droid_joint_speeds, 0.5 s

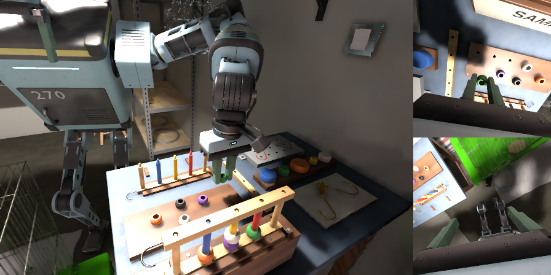R joints 144 1 -66 94 113 -112 101, 363 47 1080, 0 0 -100, 0 -100 0, 110. L joints -7 123 21 96 114 -65 34, 504 465 836, 0 0 -100, 28 -96 0, 24. Torso joints 304. Base. Camera 867 341 1153, -85 19 -48, 18 98 5

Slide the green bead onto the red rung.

[0.00, 0.00, 0.00, 0.00, 0.00, 0.00, 0.00, 0.00, 0.68, -0.16, -0.28, 0.73, -0.15, -0.15, 0.47, 0.81, 0.000, 0.000, 0.000, 0.000]
